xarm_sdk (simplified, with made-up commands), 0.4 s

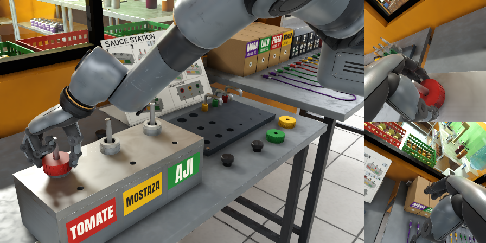R 432 -395 466, -1 0 -100, 90 -43 -1, 96, tips 17 -13 122, 29 106 123, 6 107 125, -18 107 121. L 497 532 153, 1 1 -100, -87 -49 -2, 48, tips 16 -13 123, 26 -79 125, 6 -78 125, -14 -42 56. Base. Camera -67 907 543, 51 -74 -43, -82 -58 3
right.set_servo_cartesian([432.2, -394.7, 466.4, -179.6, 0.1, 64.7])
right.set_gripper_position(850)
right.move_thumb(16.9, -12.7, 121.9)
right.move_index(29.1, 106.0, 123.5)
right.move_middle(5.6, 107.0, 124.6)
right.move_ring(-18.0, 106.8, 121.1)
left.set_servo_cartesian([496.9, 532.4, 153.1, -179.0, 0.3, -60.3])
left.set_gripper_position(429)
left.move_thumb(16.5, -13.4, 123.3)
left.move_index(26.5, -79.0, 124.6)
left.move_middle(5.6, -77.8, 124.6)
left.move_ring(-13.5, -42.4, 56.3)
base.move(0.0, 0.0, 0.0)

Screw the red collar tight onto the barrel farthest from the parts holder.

right.set_servo_cartesian([432.0, -396.1, 466.1, -179.6, 0.0, 64.7])
left.set_servo_cartesian([496.1, 532.6, 153.8, -179.3, -0.4, -84.4])
left.set_gripper_position(299)
left.move_thumb(17.7, -28.4, 121.5)
left.move_index(25.4, -68.6, 122.7)
left.move_middle(5.6, -68.5, 122.3)
left.move_ring(-13.3, -42.1, 57.0)
base.move(-0.1, 0.0, 0.0)
